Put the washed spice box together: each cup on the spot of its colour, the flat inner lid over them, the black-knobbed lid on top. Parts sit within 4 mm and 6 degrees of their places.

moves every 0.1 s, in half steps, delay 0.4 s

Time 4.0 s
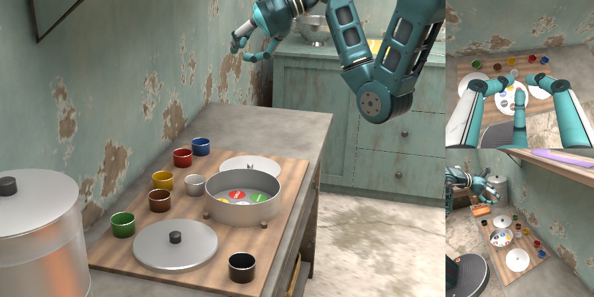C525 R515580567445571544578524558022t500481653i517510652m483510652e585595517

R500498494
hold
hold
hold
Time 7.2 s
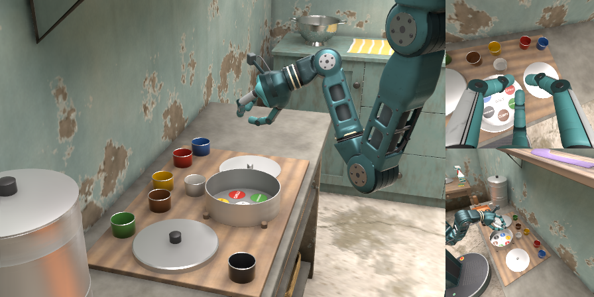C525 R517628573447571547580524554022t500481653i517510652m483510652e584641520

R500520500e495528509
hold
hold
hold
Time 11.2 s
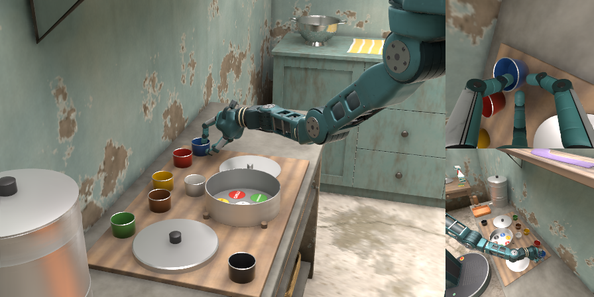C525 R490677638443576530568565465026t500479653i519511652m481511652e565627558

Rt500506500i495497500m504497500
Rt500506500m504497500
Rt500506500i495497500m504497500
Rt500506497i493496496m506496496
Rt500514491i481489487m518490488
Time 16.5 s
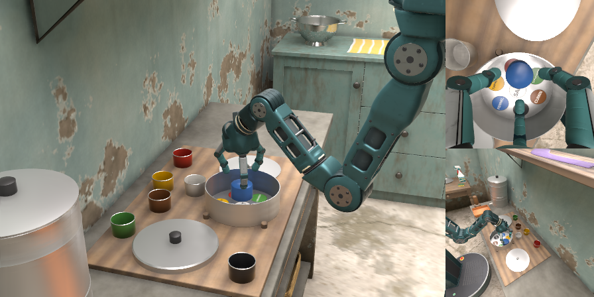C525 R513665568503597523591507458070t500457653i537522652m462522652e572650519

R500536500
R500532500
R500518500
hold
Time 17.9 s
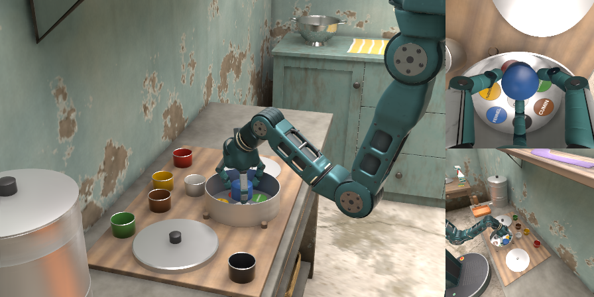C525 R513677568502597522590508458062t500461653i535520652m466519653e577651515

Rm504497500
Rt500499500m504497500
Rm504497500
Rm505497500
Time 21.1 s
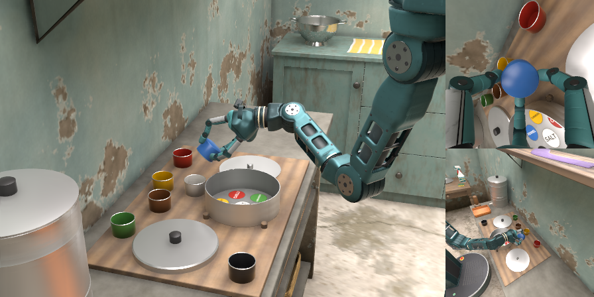C525 R491660593424564507562576482050t500462652i534519652m481511651e579648531

hold
R500500500
hold
hold
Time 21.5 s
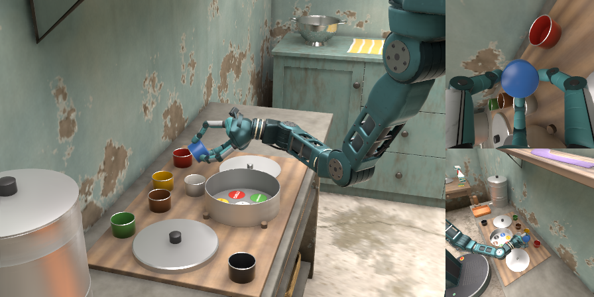C525 R485665599411546500545588485050t500462652i534519652m481511651e575643540

R500518497501500501500
R503534494504500504500
R503542494507498504500
R503540494506498503500
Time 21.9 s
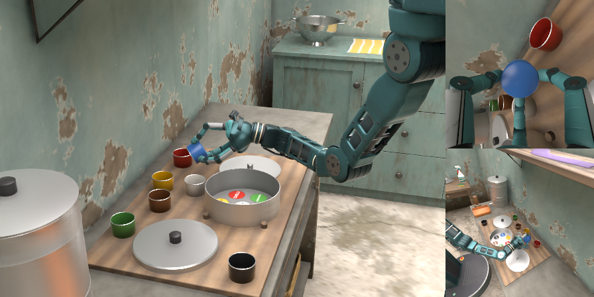C525 R485666600411545500544588485050t500462652i534519652m481511651e575643540

R500530497
R501520499t500517495i480487493m514491493
R500508500i480487493m514491493
R500504500i480487493m514491493
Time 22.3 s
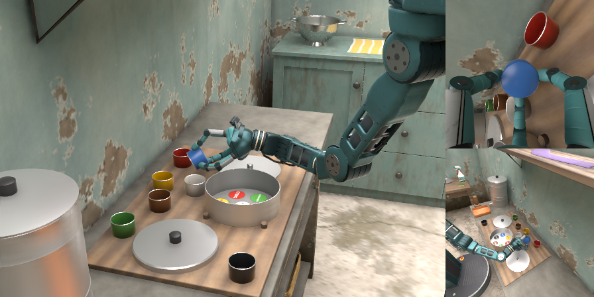C525 R486672599410543501543590489050t500462652i534519652m481511651e575643541

Ri480487493m514491493
Ri480487493m514491493
Rt500513496i485490495m511493495
Rt500504499i495496499m504497499
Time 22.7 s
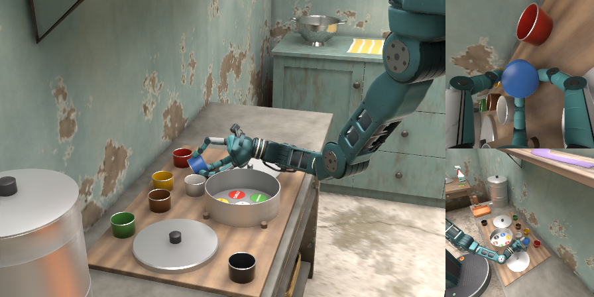C525 R486676599410543501542590489050t500462652i534519652m481511651e574642542

Rt500499500i501500500m499500500
Rt500499500
Rt500498500i501501500m499501500
Rt500498500i502501500m498501500
Rt500494500i505503500m493504500
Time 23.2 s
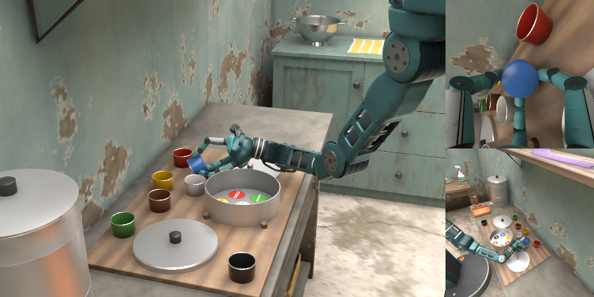C525 R486676599410543501542590489053t500460652i535520652m480512652e574642543

Rt500493500i507504500m486508500
Rt500495500i505503500m484509500
Rt500499500
R503500500t500502500i500500501
R519500503i498499500
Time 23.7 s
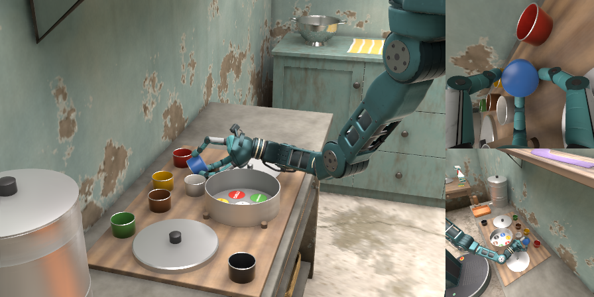C525 R486676599410543501542590489065t500455652i540523652m473516652e574642543

R537498510i497498500
R553492513
R556484516
R544464511
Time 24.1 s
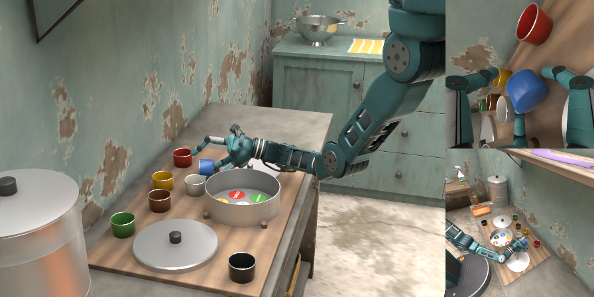C525 R486676599410543501542590489076t500454652i542524653m462522652e575642542

R526444507
R513440504
R509450502
R504470501
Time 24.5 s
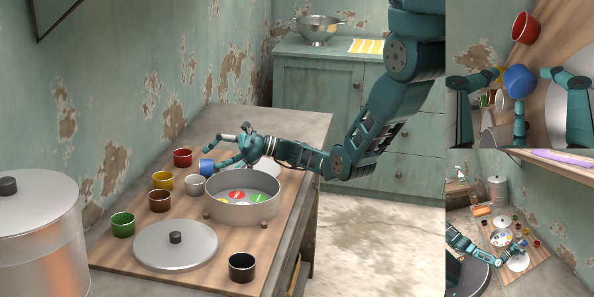C525 R496674601410543501543590489074t500455652i539523652m461522652e580644540

hold
hold
hold
hold
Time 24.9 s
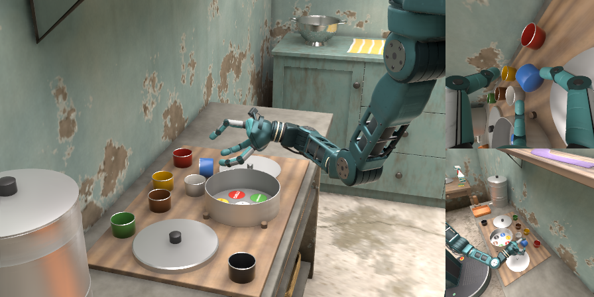C525 R499662602410543501543590489074t500455652i539523652m461522652e582646538

R496492499502498489500t500502500i498499500m502499500
R491484498502496477500t500503500i496497499m504498500
R489482498503494470500t500510498i487492497m513492497
R487486499504494466500t500502500i497498500m502499500
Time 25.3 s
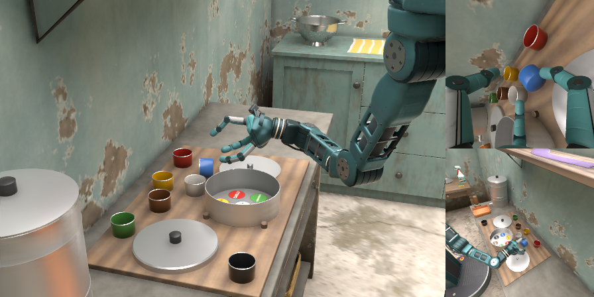C525 R499662602410543501543590489074t500455652i539523652m461522652e582646538

R486490498504494463500t500499501i502501501m498501501
R484492496503496464500
R483494498503496464500
R483496498503494464500m498501500
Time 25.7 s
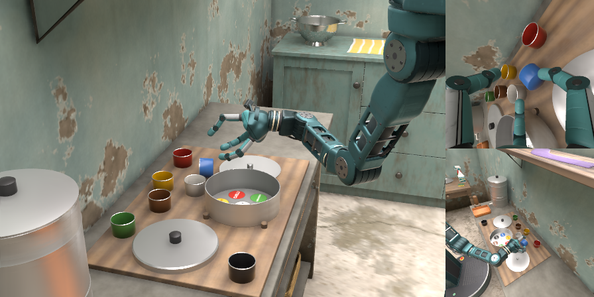C525 R498660602420560499559580493056t500462651i531518651m469518651e580644540

R483496498503494464500
R486498498503494464500
R484498496504494463500
R484502496504494463500
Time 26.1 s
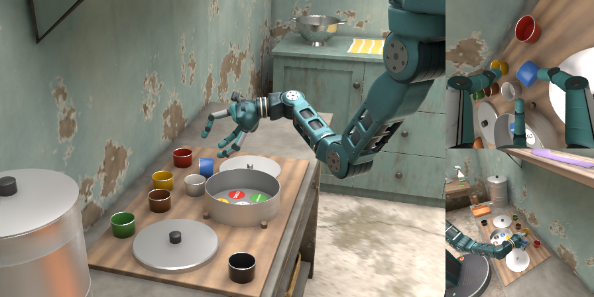C525 R495659601437578498578562497067t500458653i536521652m464521653e574641545

R486504498504496466500
R487508499503496464500
R490510499503494464500
R493512499503494464500
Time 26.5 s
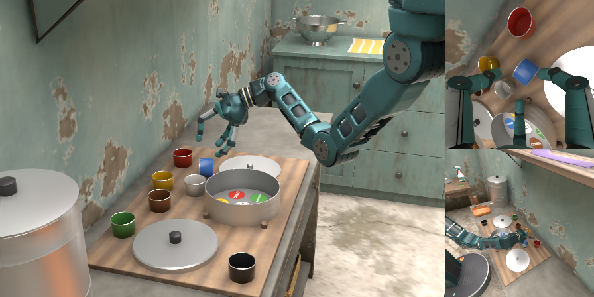C525 R493659601457590498590543501068t500458653i536521652m463521652e566635549

R496514499504494466500
R496512499503494467500
R497506500503496479500
hold
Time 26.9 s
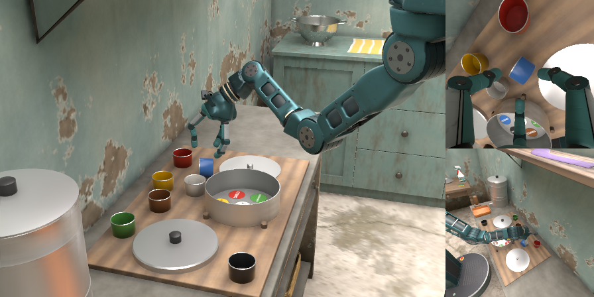C525 R491661601481598499598519505068t500458653i536521652m463521652e557627553

hold
R501500499500500500500
R501502499
R499512499500502500500
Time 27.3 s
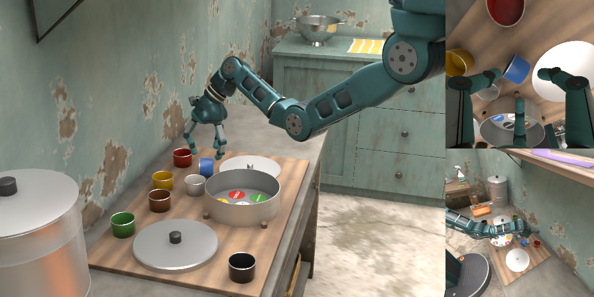C525 R491664601499600500600501508068t500458653i536521652m463521652e551622554

R499524499500506500500
R500532497499508499500
R501534499499508499500
R500530500500506500500
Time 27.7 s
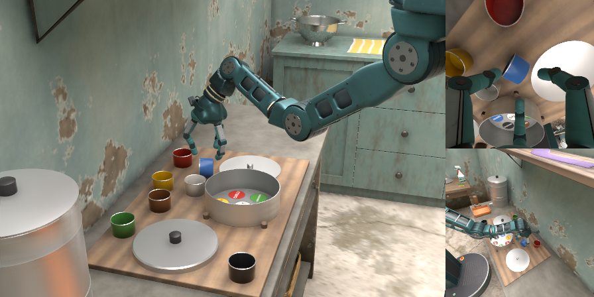C525 R491664600499600500600500508068t500458653i536521652m463521652e551623554

R500526500500506500500
R500516500
hold
hold
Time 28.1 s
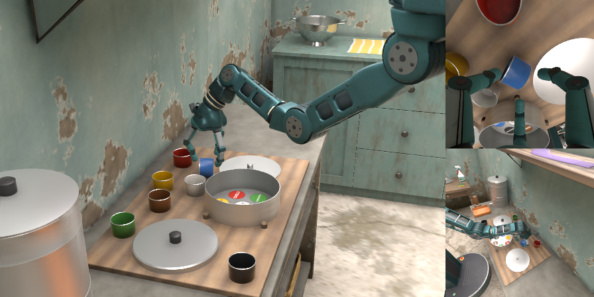C525 R491670600500600500600500503068t500458653i536521652m463521652e552624552

hold
Rt500505500i496498500m504498500
hold
Rt500505500i496498500m504498500
Rt500505500i496498500m504498500
Rt500505500i496498500m504498500
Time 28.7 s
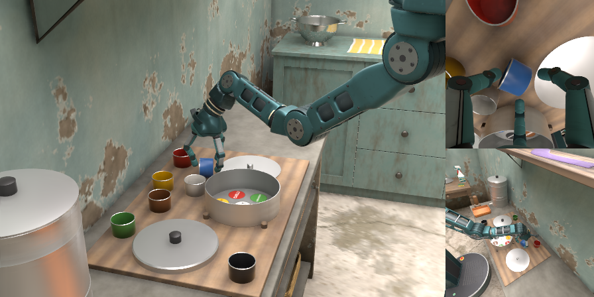C525 R491673600500600500600500501068t500458653i536521652m463521652e552625552

Rt500505500i496498500m504498500
Rt500505500i496498500m504498500
Rt500505500i496498500m504498500
Rt500505500i496498500m504498500
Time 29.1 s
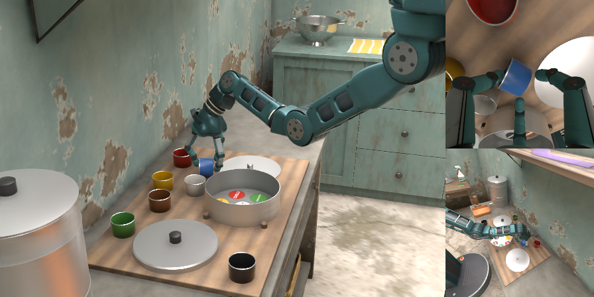C525 R491673600500600500600500501056t500465653i531518652m468519652e552625552

Rt500505500i496498500m504498500
Rt500501500i500500499m504498500
Ri501500500m504498500
Rm504498500
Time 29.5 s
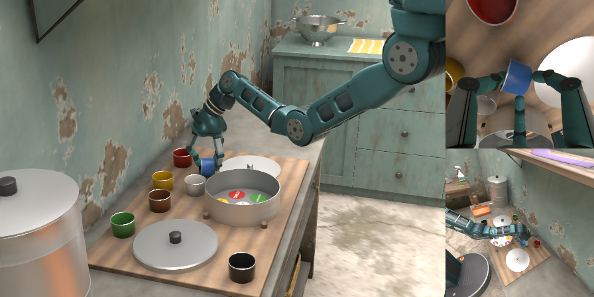C525 R491673600500600500600500501045t500471653i527516652m472516652e552625552

Rm504498500
Rm504497500
Rm504497500
Rm505497500
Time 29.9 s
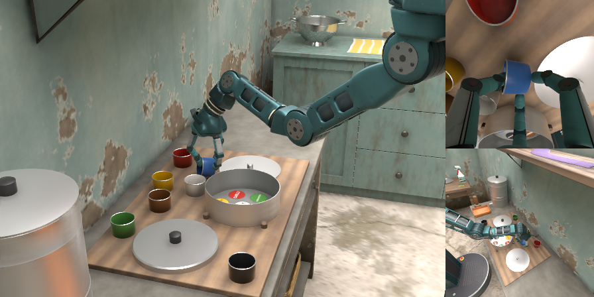C525 R491673600500600500600500501040t500473653i526515652m477513652e552625552

Rm505497500
Rm505497500
Rm505497500
Rm505497500
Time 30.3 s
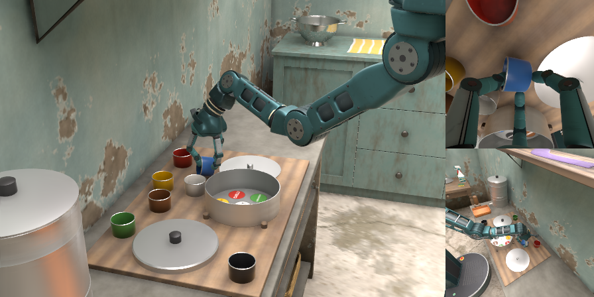C525 R491673600500600500600500501037t500473653i527515653m481511653e552625552

Rm505497500
Rm505497500
Rm506497499
Rm504498499
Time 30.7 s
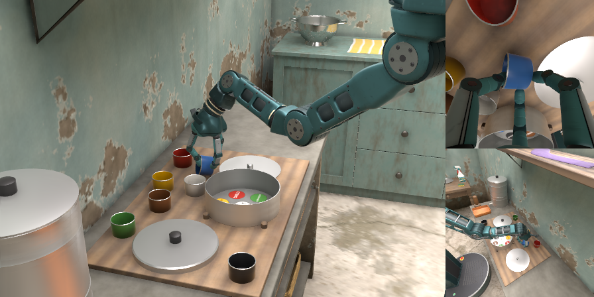C525 R491673600500600500600500501032t500473653i527515653m487508653e552625552

Rt500505498i494497498m505497496
Rt500508497i491495497m507496495
Rt500507498
Rm504498498
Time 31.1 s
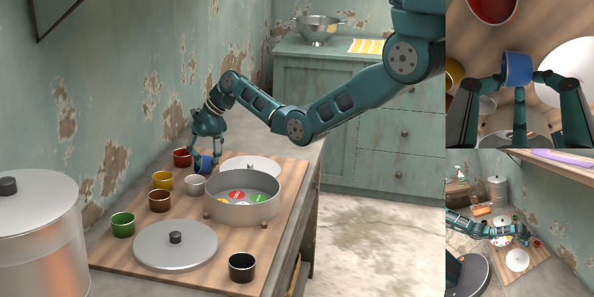C525 R491673600500600500600500501029t500473653i527515653m492505653e552625552

Rt500503500i497498499m503498499
hold
Rm502499500
Rt500502500i498499500m502499500
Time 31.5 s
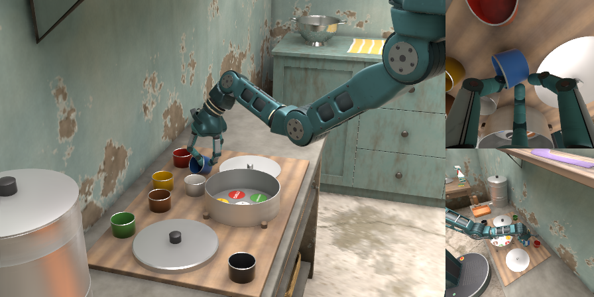C525 R491673600500600500600500501013t500480650i519511650m498501648e552625552

Rt500505498i495497498m506497497
Rt500508496i491495496m509495494
R499488499t500508496
R500470497t500509497i492496497m509495494
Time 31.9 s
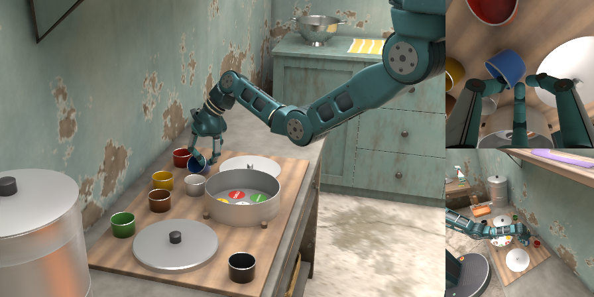C525 R491673600500600500600500501009t500481651i517510649m500500649e552625552

R502448491501498501500
R509436478500496503500m509495494
R517438458500496503500t500509496i493496496m511494493
R526452437499496501500t500512494i489494494m514492490
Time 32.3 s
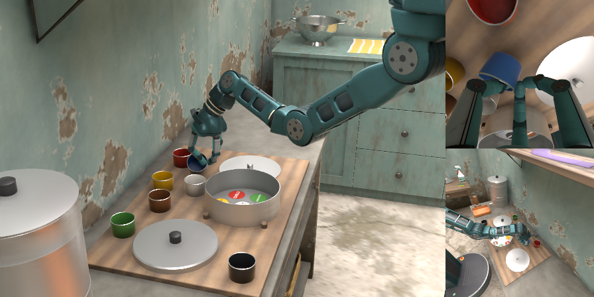C525 R491671600500600500600500501005t500484650i512507648m502499648e552624552

R531466419499494501500t500515493i486492492m516490487
R536476411499494501500t500517491i483490490m519489484
R537480406499494501500t500519489i481489487m521488480
R536482405497494503500t500521487i479488484m524486477
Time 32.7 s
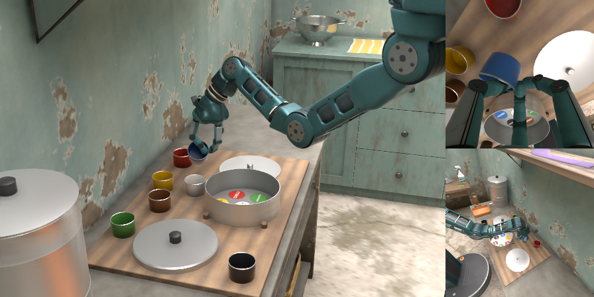C525 R493659594498600501600502503005t500484651i512507648m502499648e553628549

R537482404497494503500t500522487i478487483m524486476
R537482404499494501500t500523487i477487483m525485476
R536488408499496501500
R532496415499496501500m525486475
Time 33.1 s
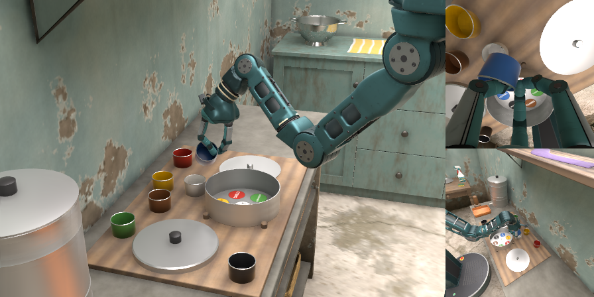C525 R501654574496600500600504508004t500485650i510506648m503498648e559637539

R527510432499496501500
R518524457499496501500
R508528480
R501516493
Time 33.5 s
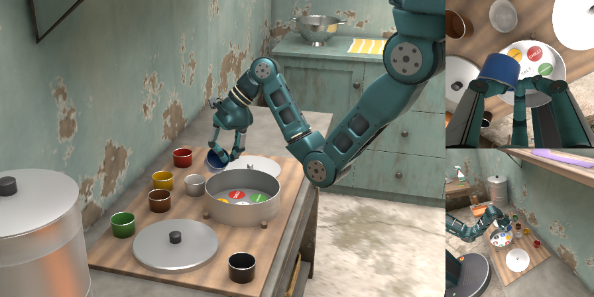C525 R508651557494600500599506511004t500485650i510506648m504498649e564644529

hold
hold
R500500500
hold
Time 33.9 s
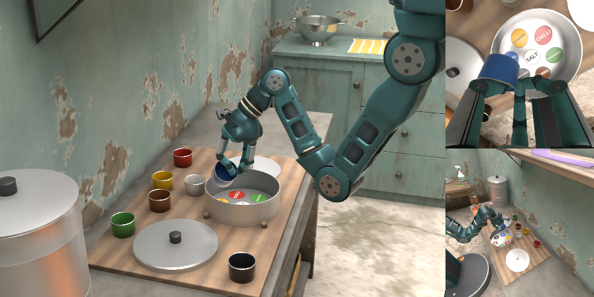C525 R511655549493600500599507513004t500485650i510506648m504498649e568647524

R500502500e508492494
Re515484489
Re519476485
Re522474485
Re522472485
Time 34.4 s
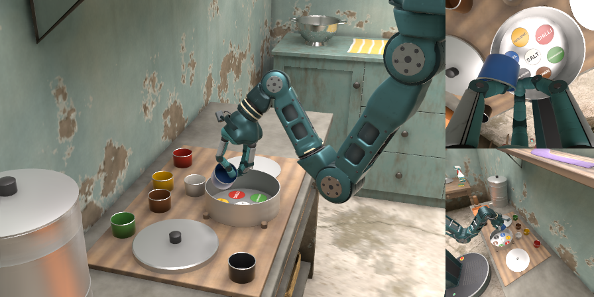C525 R511655549493600499599507513004t500485650i510506648m504498649e568647524

Re522470485
R500500500e519472485
Re515476489
R500498500e510482493
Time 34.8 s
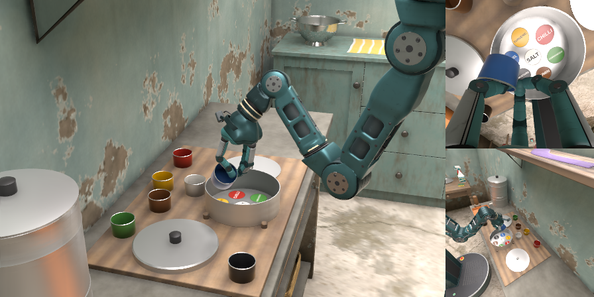C525 R511655549493600499599507513004t500485650i510506648m504498649e572641521

Re507488495
hold
hold
hold
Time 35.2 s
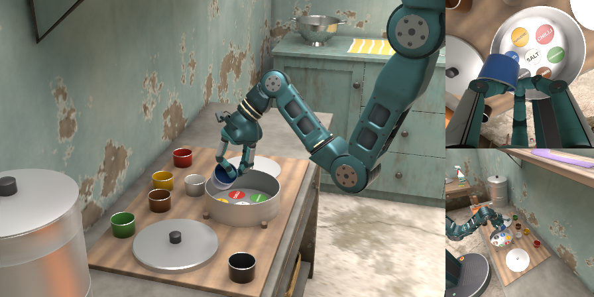C525 R511655549493600499599507513004t500485650i510506648m504498649e575636518

hold
R500502503487494493500
R499504507474490487500
R498506511468488482500
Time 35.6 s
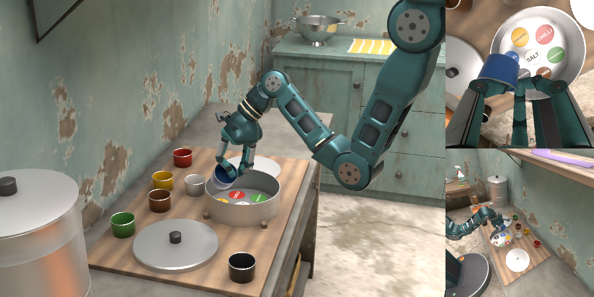C525 R511655549493600499599507513004t500485650i510506648m504498649e576636518

R498508511467488480500
R498508509468488482500
R499508507467488483500
R499508507467488483500
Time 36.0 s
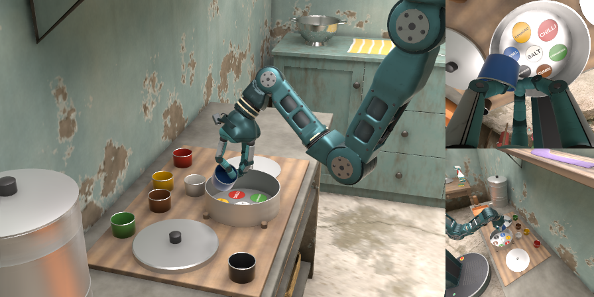C525 R511657550503598482598500519004t500485650i510506648m504498649e571633524

R498508509468488482500
R496508510468488482500
R498508509470488483500
R500506506481494491500
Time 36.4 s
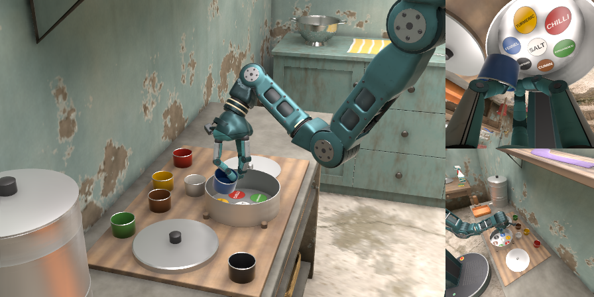C525 R511658550518590460596493528004t500485650i510506648m504498649e563627534

R501502501493498496500
R501500499500500500500
hold
R499504499
